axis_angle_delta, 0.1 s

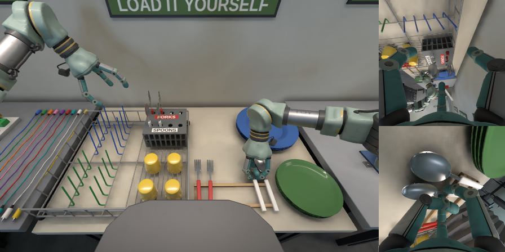R 386 -235 777, -45 0 -89, -89 -1 45, 18, tips 0 26 111, 11 7 145, -11 6 145. L 594 278 1010, 8 -42 -90, 90 42 -11, 109, tips 0 63 146, 54 -31 147, -54 -31 147. Base. Head 0 46. Camera 107 0 1330, 69 0 -72, 0 -100 0

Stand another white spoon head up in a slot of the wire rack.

right position: 0.0 0.0 0.0; gripper: 0.0; thumb: 0.0 0.0 -0.1; index: -0.6 -0.4 -0.2; middle: 0.6 -0.3 -0.2
left gripper: 11.0; thumb: 0.0 0.0 0.0; index: 0.0 0.0 0.0; middle: 0.0 0.0 0.0
base: 0.0 0.0 0.0
